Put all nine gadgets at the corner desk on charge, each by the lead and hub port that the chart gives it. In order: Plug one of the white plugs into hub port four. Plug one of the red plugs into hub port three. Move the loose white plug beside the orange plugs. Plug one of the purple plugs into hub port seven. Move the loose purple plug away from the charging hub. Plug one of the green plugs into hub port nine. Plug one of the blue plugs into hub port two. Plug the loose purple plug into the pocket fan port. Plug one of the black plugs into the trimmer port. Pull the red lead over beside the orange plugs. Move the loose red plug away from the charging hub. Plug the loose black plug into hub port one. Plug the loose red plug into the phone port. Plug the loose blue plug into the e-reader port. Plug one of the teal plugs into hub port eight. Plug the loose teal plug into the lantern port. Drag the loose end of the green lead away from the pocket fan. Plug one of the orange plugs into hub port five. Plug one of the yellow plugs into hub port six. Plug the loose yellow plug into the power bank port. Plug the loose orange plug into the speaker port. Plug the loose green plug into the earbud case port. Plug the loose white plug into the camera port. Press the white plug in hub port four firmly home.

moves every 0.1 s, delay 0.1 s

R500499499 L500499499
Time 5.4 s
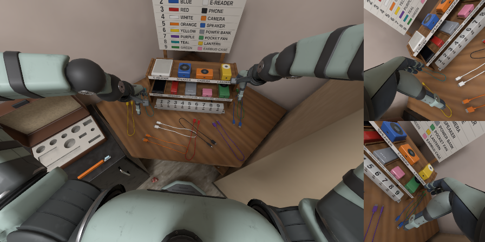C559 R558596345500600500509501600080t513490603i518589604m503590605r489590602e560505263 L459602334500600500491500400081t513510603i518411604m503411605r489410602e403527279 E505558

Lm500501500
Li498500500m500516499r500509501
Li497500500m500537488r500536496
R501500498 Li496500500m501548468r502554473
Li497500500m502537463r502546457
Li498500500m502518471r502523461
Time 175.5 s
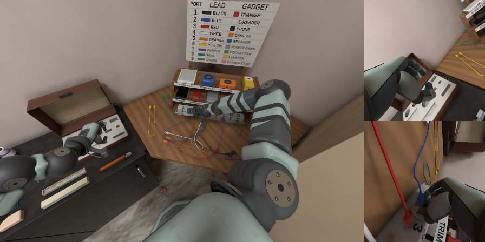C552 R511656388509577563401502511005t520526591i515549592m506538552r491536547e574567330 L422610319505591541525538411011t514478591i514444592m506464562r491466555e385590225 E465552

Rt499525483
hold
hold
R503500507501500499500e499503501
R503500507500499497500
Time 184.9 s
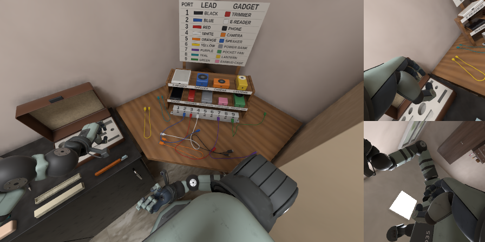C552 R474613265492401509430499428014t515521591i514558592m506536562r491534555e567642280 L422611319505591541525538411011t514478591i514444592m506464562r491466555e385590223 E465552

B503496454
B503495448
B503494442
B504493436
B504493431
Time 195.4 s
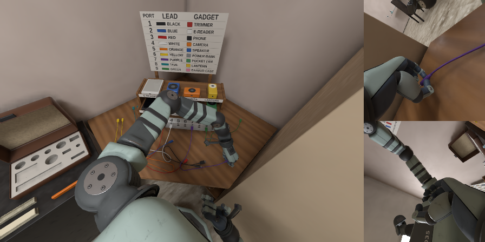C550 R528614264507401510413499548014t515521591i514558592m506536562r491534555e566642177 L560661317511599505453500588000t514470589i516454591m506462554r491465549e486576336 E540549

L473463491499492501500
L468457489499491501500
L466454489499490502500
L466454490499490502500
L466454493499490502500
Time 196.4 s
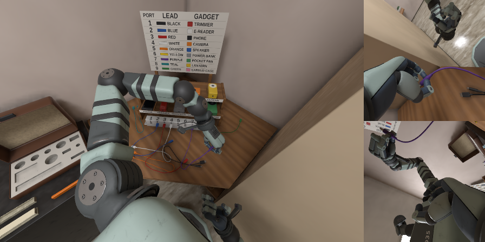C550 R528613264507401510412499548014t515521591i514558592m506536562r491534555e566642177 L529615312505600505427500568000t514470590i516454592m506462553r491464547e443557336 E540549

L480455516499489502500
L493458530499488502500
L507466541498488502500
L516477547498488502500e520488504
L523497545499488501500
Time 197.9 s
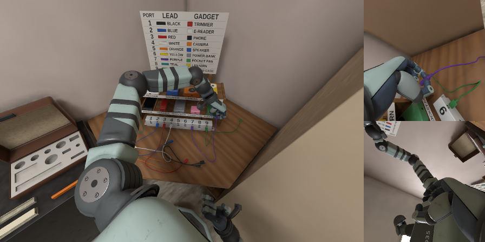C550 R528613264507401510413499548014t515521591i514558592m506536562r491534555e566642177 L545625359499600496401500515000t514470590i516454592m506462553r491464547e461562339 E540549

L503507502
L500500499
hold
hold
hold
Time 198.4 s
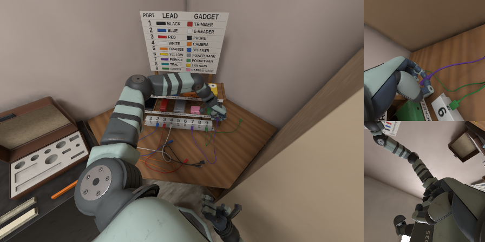C550 R528613264507401510412499548014t515521591i514558592m506536562r491534555e566642177 L548631361500600496401500510000t514470590i516454592m506462553r491464547e463565340 E540549

hold
Li504516488
L499500501
L497507510496500501500
L494515520491500501500
L492519525489500502500
L493517523490500501500
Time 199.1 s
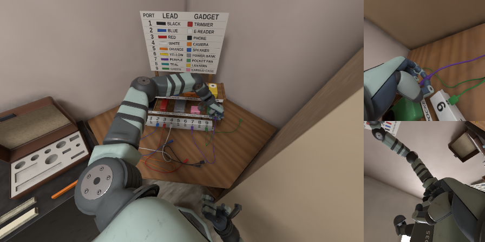C550 R528613264507401510413499548014t515521591i514558592m506536562r491534555e566642177 L546635367499599488401500510000t514470590i516454592m506462553r491464547e467567340 E540549

L496509516
L498502509499500500500
hold
L499500501
Lt501491497i503512491m500500499r500499499
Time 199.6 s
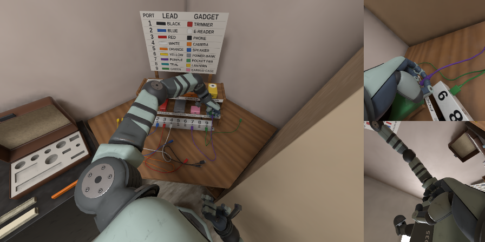C550 R528613264507401510412499548014t515521591i514558592m506536562r491534555e566642177 L544638373499598481401501510000t514470590i516454592m506462553r491464547e475570339 E540549

hold
L500500499t502488495i504514489
Lt502486494i504515488
Lt502485492i504516486
L499501499t502484492i504517486
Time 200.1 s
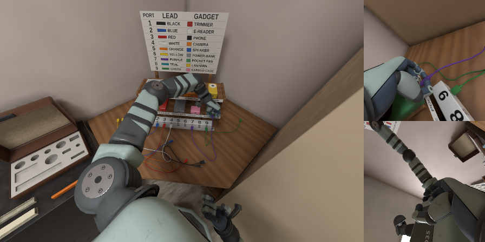C550 R528613264507401510413499548014t515521591i514558592m506536562r491534555e566642177 L544638373499598482401500510000t515470590i516454592m506463552r491463546e476570339 E540549

L500502498499499501500
L500503499
hold
hold
L499503501
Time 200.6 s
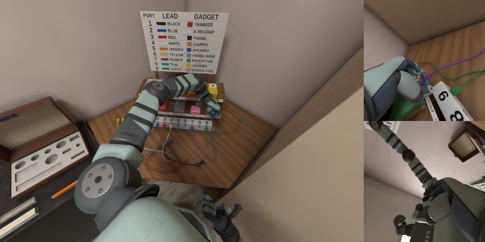C550 R528613264507401510413499548014t515521591i514558592m506536562r491534555e566642177 L545638374498598481400500510000t515470590i516454592m506463552r491464546e476570339 E540549

hold
L499503502
L499503502499501501500
L500503502499502501500
L500504502499503501500
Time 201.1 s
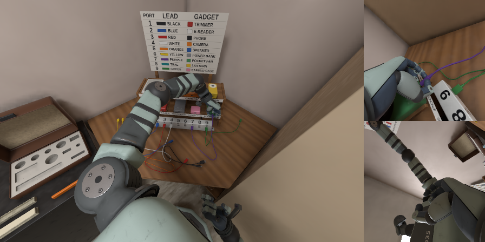C550 R528613264507401510413499548014t515521591i514558592m506536562r491534555e566642177 L545638375498598481401500511000t515470590i516454592m506463552r491464546e478571339 E540549

L500504503500505501500
L499503503500504501500
hold
hold
L499503500
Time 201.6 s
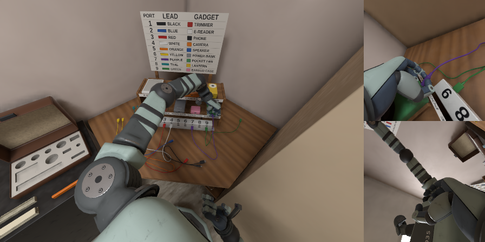C550 R528613264507401510413499548014t515521591i514558592m506536562r491534555e566642178 L545638376497598482401500516000t516470590i516454592m506463552r491464545e483571338 E540549

hold
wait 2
L498503501500505500500t501481489i505519482
L498504503501509500500t501478486i505521479
L498504504501509500500
L498504505500508500500i506522478
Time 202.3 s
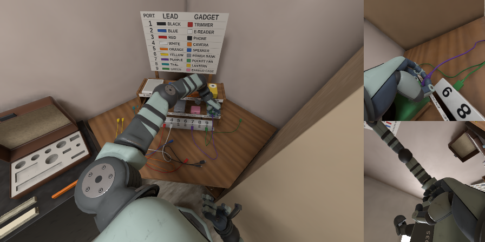C550 R528613264507401510413499548014t515521591i514558592m506536562r491534555e566643178 L545638376496599484403501524000t517470590i516454591m506463552r491464545e485572338 E540549

L499504506500506500500r500500502
L500504507500505500500t501477483i505521482
L499504507500504501500
L497504508500504501500
L498504508499503501500
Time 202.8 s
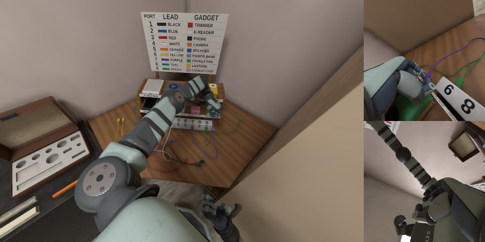C550 R528613265507401509413498548014t515521591i514558592m506536562r491534555e566643179 L546638378496599485406501534000t520469590i516454591m506463552r491464546e492576337 E540549

L499504508498503501500
L498504507
L497504506497502503500
L496504505e498502501
Le497500502
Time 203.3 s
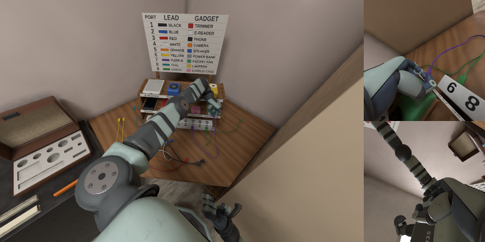C549 R528613266507401509413498548014t515521591i514558592m506536562r491534555e567643181 L547638382498599489407502536000t524466590i516454592m505463552r491464547e496582336 E540549

hold
hold
L494505503
hold
hold
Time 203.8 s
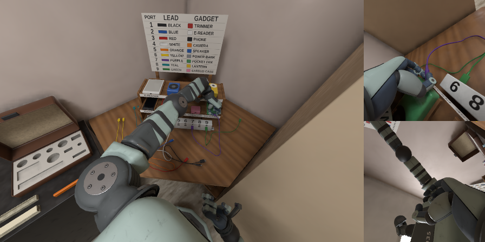C549 R528613266507401509413498548014t515521591i514558592m506536562r491534555e567643181 L548638383498600491406501535000t527462588i516454592m506463552r491464547e494580337 E540549

Lt492486487
Lt490490490i505521483
Lt490489492i505520484m500500501
Lt487511509i498493506m500500502r500501502
Lt490512511m500501505r500502504
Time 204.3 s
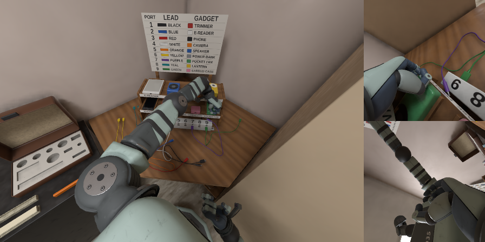C549 R528613266507401509413498548014t515521591i514558592m506536562r491534555e567643181 L548638383497600494406500535000t525452580i518466586m506462553r491464547e494578337 E540549

Lm500501507r500502506
Lm499501507r500501505
Lt491510507r500501504
Lm500500503
Lr500500502
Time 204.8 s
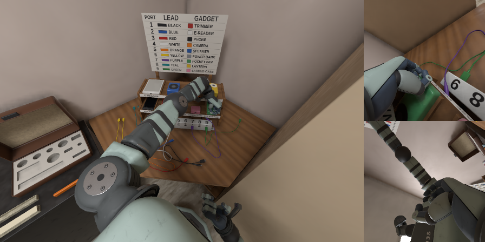C549 R528613266507401509413498548014t515521591i514558592m506536562r491534555e567643181 L548638383497600494406499535000t524453584i516459591m505464560r491466554e494579337 E540549

hold
hold
hold
hold
L491506492491501500500
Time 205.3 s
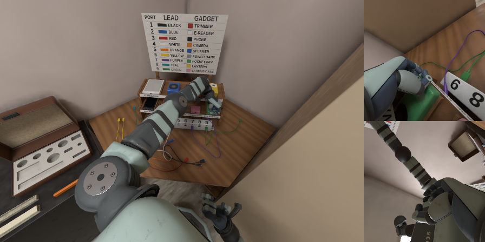C549 R528613266507401509413498548014t515521591i514558592m506536562r491534555e567643181 L548638383497600493406499535000t524453584i516459592m506464561r491466555e495579337 E540549

L489506485493499500500
L489506478495498501500t494510507i500499500
L490506472502495504500t494514507i500495500e463491509
L493506470510491506500t493519507i499489500e462497506
L497504473514489507500t492523507i498486499e466497505
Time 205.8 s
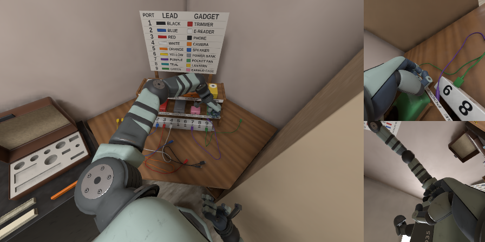C550 R528613264507401510413499548014t515521591i514558592m506536562r491534555e566642177 L544639372496600497404497527000t522456585i516457593m506464562r491466555e477568338 E540549

L505507474519486508500e480497502
L510516471524482510500i499494499
L516522471525482510500t499504499
L521522474523485510500
L517516483515490508500
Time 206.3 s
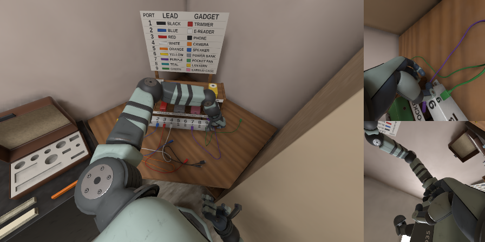C550 R528613264507401510413499548014t515521591i514558592m506536562r491534555e566642177 L548647360476592530403477494011t515477591i514444592m506464562r491466555e472567340 E540549

L508506493
hold
L497499500
hold
hold
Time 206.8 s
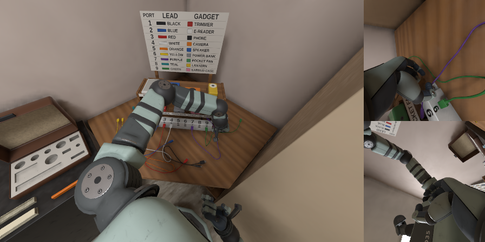C550 R528613264507401510413499548014t515521591i514558592m506536562r491534555e566642177 L551650357469588537405473485012t515478590i514444592m506464562r491466555e483568337 E540549

L501499499501500500500
L501499499
hold
L500499500
hold
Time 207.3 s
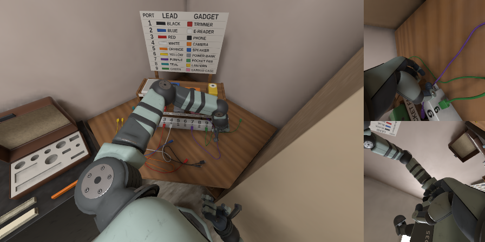C550 R528613264507401510413499548014t515521591i514558592m506536562r491534555e566642177 L551650357469587537405473485012t515478590i514444592m506464562r491466555e483568337 E540549

hold
hold
hold
hold
L498501499
L494509501
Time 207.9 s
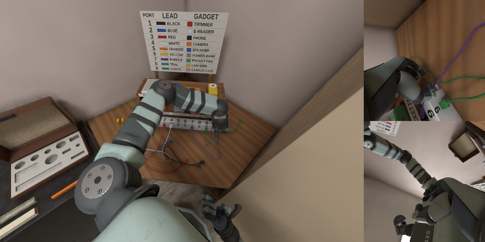C550 R528613264507401510413499548014t515521591i514558592m506536562r491534555e566642177 L551650357469587537405473485012t515478590i514444592m506464562r491466555e483568337 E540549

L490517504
L490518505
L493513505
L497508503
L499504501
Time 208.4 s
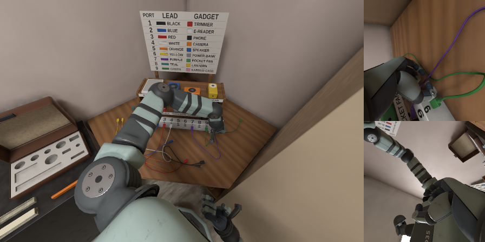C550 R528613264507401510413499548014t515521591i514558592m506536562r491534555e566642177 L548656360469587537405473485012t515478590i514444592m506464562r491466555e481571338 E540549

hold
hold
L499499499t500499500i500502500
Lt500495500i501505500
hold
Li501505500
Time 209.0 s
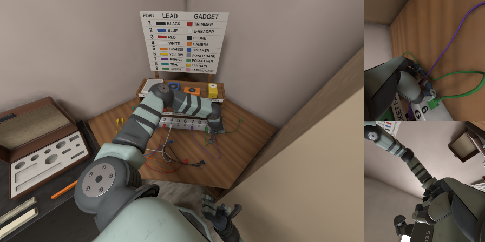C550 R528613264507401510413499548014t515521591i514558592m506536562r491534555e566642177 L547658360469587537405473485010t515477590i515445592m506464562r491466555e480572338 E540549

Li500505500
Lt500499500i500505500
Lt500499500i500505500
Lt500498500i501505500
Lt500497500i501505500
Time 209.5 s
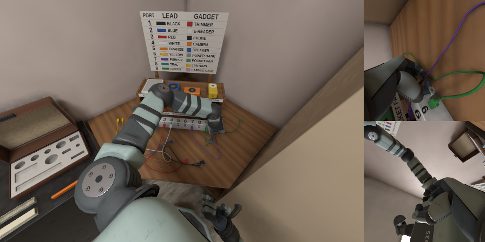C550 R528613264507401510413499548014t515521591i514558592m506536562r491534555e566642177 L547658360469587537405473485002t515472590i515453592m506464562r491466555e480572338 E540549

Lt500496500i501504499
Lt500496500i501505499
Lt500496500i500505498
Lt500496500
Lt500498499i500503498
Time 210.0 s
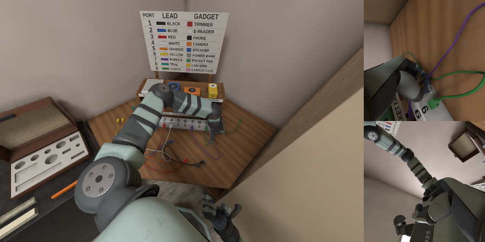C550 R528613264507401510413499548014t515521591i514558592m506536562r491534555e566642177 L547658360469587537405473485000t515469591i516457592m506464562r491466555e480572338 E540549

Lt501494497i502506496m500500499r500500498
Lt501490494i502510493m500500497
Lt501489494r500500497
Lm500500497
Lt501490495m500500497r500500498
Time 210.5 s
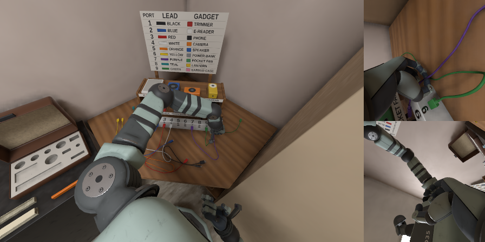C550 R528613264507401510413499548014t515521591i514558592m506536562r491534555e566642177 L547658360469587537405473485000t515468590i517458592m506464559r491466553e480572338 E540549

Lr500500498
Lm500500497r500500498
Lr500500498
Lm500500497r500500498
Lr500499498
L499500499m500499498r500499498
hold
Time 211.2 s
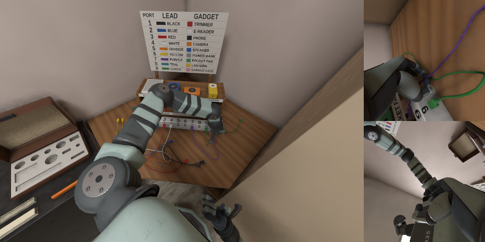C550 R528613264507401510413499548014t515521591i514558592m506536562r491534555e566642177 L547658360469587537405473485000t515468590i517458592m506464554r491466549e480572338 E540549

Lr500499499
L499499499r500499499
hold
L500493493499501499500
L502484482498501498500e495496501
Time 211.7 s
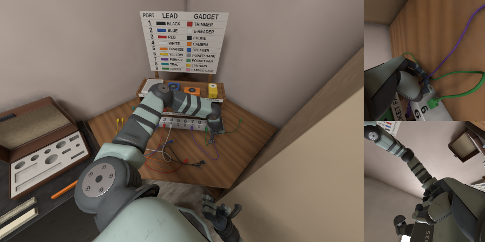C550 R528613264507401510413499548014t515521591i514558592m506536562r491534555e566642177 L547658360469587537405473485000t515468590i517458592m506463553r491464547e480572338 E540549

L507477470497503496500
L514476462495504493500
L519483457492506491500
L521497455489508489500
L518514457489509489500
